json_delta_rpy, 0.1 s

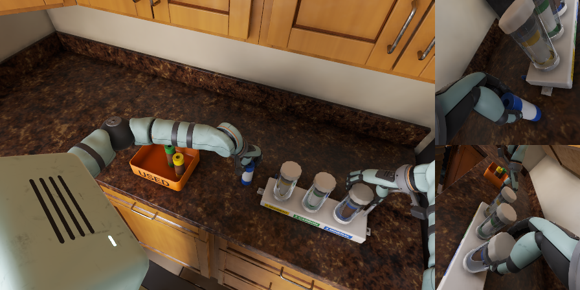R 555 -400 173, -1 1 -100, 31 95 0, 53, tips 13 5 104, 18 71 105, 3 72 105. L 556 -88 94, 0 1 -100, -85 52 1, 29, tips 13 -17 105, 19 -58 105, 4 -58 105. Base. Camera 78 -210 777, 57 29 -77, 46 -89 1

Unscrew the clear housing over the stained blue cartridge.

{"right": {"position": {"x": 0.3, "y": -0.2, "z": 0.1}, "rotation": {"roll": 0.0, "pitch": 0.1, "yaw": -8.3}, "grip": 0.70, "thumb": {"thumb_x": -0.1, "thumb_y": -1.4, "thumb_z": 0.0}}, "left": {"grip": 0.38, "thumb": {"thumb_x": 0.1, "thumb_y": 1.5, "thumb_z": 0.2}, "index": {"index_x": 0.1, "index_y": -0.9, "index_z": 0.1}, "middle": {"middle_x": 0.3, "middle_y": -0.9, "middle_z": 0.1}}}
